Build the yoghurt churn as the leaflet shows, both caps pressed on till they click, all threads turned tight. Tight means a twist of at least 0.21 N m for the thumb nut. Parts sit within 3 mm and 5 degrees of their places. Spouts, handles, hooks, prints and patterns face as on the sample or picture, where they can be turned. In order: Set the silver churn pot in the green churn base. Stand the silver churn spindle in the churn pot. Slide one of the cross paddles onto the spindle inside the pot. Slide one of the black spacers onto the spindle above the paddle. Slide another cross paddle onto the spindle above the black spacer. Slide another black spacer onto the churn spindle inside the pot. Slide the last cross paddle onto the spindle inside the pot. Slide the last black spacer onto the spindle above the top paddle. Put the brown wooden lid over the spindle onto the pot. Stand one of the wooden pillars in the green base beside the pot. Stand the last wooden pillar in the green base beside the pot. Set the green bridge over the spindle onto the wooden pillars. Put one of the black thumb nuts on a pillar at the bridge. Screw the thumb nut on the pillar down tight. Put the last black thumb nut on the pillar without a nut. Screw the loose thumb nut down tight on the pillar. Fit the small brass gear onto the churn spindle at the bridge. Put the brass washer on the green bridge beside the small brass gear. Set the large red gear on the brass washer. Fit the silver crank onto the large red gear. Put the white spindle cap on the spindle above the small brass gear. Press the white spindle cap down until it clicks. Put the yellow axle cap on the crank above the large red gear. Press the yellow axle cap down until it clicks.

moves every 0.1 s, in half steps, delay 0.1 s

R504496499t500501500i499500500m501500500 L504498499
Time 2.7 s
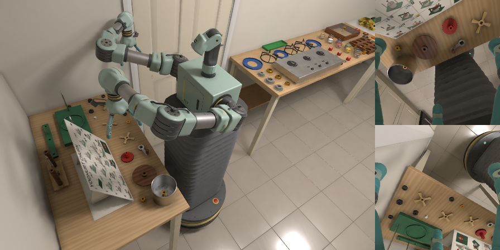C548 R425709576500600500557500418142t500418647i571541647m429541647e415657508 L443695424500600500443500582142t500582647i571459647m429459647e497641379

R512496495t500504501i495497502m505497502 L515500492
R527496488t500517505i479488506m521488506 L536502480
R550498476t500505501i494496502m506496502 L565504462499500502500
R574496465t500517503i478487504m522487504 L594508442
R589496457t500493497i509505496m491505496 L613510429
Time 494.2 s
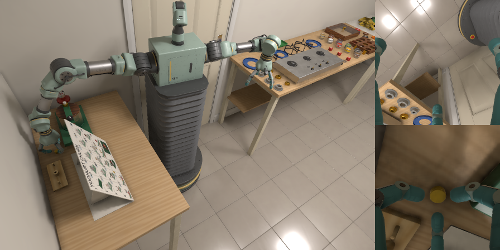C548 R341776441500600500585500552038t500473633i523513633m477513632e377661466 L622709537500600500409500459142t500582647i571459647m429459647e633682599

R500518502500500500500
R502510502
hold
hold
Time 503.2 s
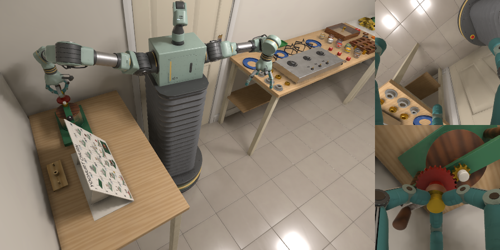C548 R341726501501600500449501414019t500481632i515507631m485507631e390637462 L622709537500600500409500459142t500582647i571459647m429459647e633682599

Rt500497500i502501500m498501500
Rt500496500i503502500m497502500
Rm497502500
Ri503502500
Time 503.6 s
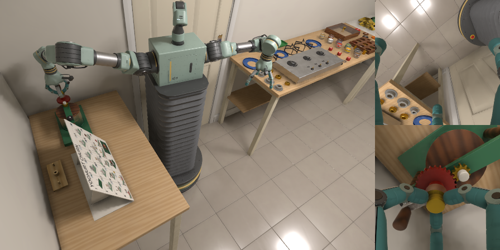C548 R341726501501600500449501414025t500477632i517508631m482508632e390637462 L622709537500600500409500459142t500582647i571459647m429459647e633682599

Ri502501500
hold
Ri501501500m499501500
Rm499502500
Ri501502501m499502501
R500496502i501502501
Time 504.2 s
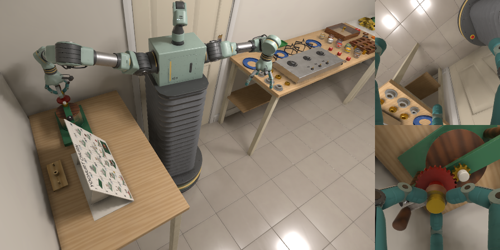C548 R341726501501600500449501414030t500476632i519510631m480510632e390637462 L622709537500600500409500459142t500582647i571459647m429459647e633682599

R500486502
R501476504m500501500
R501466506498500502500
R503468506e511476507
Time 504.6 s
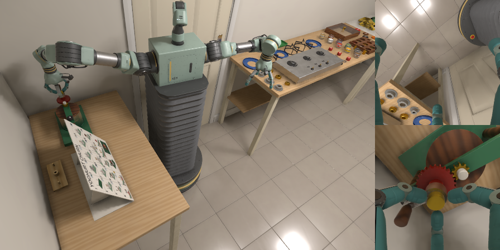C548 R341724501501600501449501414031t500476632i520512632m480511632e391636462 L622709537500600500409500459142t500582647i571459647m429459647e633682599

R501478506
R501488504
hold
hold
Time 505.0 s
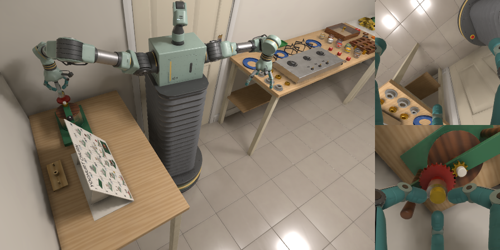C548 R341721501500600500449500414031t500476632i520512632m480512632e392633463 L622709537500600500409500459142t500582647i571459647m429459647e633682599

hold
Rt500505500i496498500m504498500
hold
Ri496497500m504498500
R498498502t500503500i496497500m504497500
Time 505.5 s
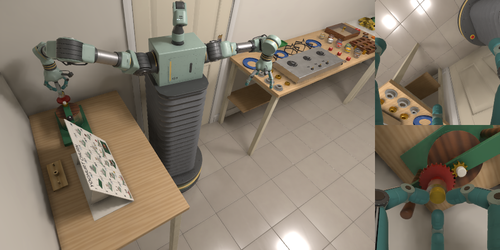C548 R341721501500600500449500414024t500480632i517510632m483510632e392633463 L622709537500600500409500459142t500582647i571459647m429459647e633682599

Rt500503500i496497500m504497500
Ri496498500m504497500
Rt500503500i496498500m504498500
Rt500504500i496498500m504498500
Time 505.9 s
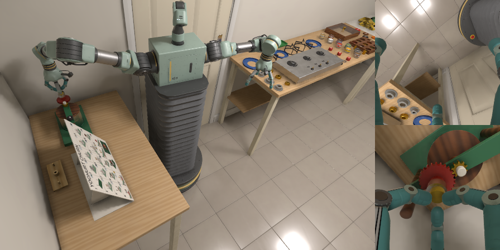C548 R341721501500600500449500414016t500483632i513507632m487507632e392633463 L622709537500600500409500459142t500582647i571459647m429459647e633682599

Ri496498500m504498500
Rt500504500i496498500m504498500
Rt500504500i496497500m504498500
Rt500504500i496497500m504498500
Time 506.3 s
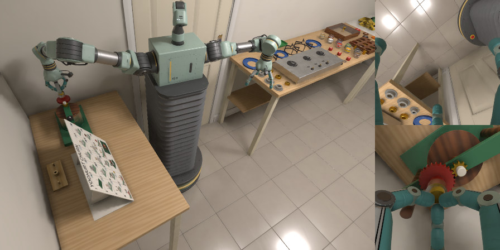C548 R341721501500600500449500414006t500487632i509505633m491505633e392634463 L622709537500600500409500459142t500582647i571459647m429459647e633682599

Rt500504500i496497500m504497500
Rt500504501i496498500m504498500
Rt500504500
Ri498500499m502499499
Rt500503498i494497496m505497496
Rm506497496
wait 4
R500500502
R500504502
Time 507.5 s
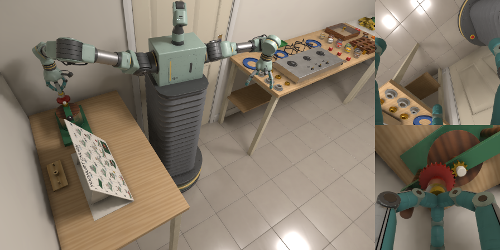C548 R341721501500600500449500414000t500492633i507503634m494504634e392633463 L622709537500600500409500459142t500582647i571459647m429459647e633682599

R500508502
R499512504
R499514504
R500514502
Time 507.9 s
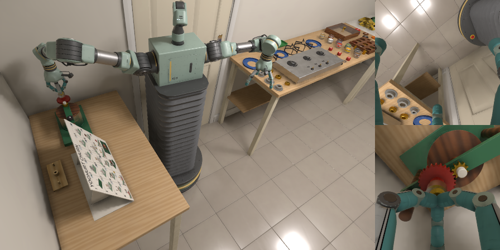C548 R341722501500600500449500414000t500492633i507503634m494504634e392634463 L622709537500600500409500459142t500582647i571459647m429459647e633682599

R500516502
R500522502i494498497
R500526502500500498500
R500528502t500503498i493498496m507497496
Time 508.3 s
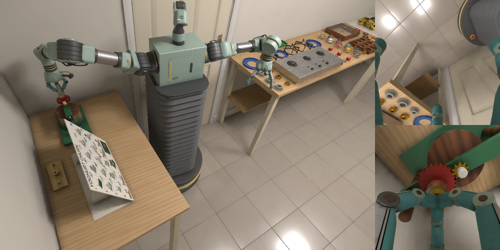C548 R341723501499600500450499414000t500492632i507503633m493503633e391635463 L622709538500600499409500459142t500582647i571459647m429459647e633682599

R500530502t500511493i484492488m516491488
R500530502t500517486i476487477m524487477
Rt500519484i474486473m526486473
Rt500518486i474486475m525486475
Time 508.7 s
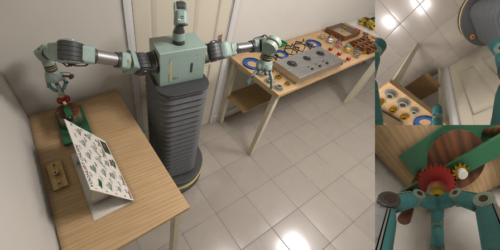C548 R341724501499600500450499414000t500494631i506503631m495503631e391635463 L623709538500600499409499459142t500582647i571459647m429459647e633682599

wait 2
R498510504t500516487i476487477m523487477
R498490504t500505496i488494491m511494491
R498462504t500485505i512508505m488507505
R499430504t500475508i526516508m473516508
R508408503t500473508i527516508m473516508
